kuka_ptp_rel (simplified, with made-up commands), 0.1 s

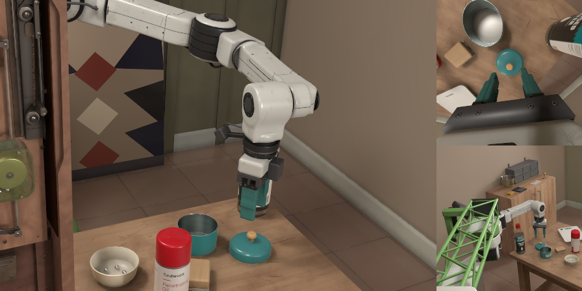R joints -8 84 87 51 -84 -89 -43, 923 -232 106, -1 0 -100, 0 100 0, 49. Torso joints 284. Camera 1291 -1325 822, -34 82 -45, 91 42 7

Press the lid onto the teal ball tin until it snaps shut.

PTP_REL {A1 0.06, A2 -0.19, A3 -0.01, A4 -0.34, A5 0.13, A6 0.16, A7 0.27}
